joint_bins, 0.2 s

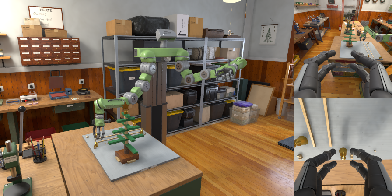R joints 71 28 22 50 35 -113 -35, 256 -740 86, 1 -13 -99, 100 1 0, 35, tips 18 -25 147, 18 25 147, -18 26 147, -18 -25 146. L joints 14 44 57 18 132 -145 82, 631 98 517, 2 -92 -39, -100 -3 0, 38, tips 18 27 147, 18 -27 147, -18 -27 147, -18 27 147. Torso joints 825. Base. Camera 1635 -1133 749, -83 49 -25, 51 86 0

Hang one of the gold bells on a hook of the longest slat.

128 128 126 128 126 132 126 70 128 128 128 128 128 128 128 128 128 128 128 128 128 128 128 128 128 128 128 76 128 128 128 128 128 128 128 128 128 128 128 128 128 128 128 128
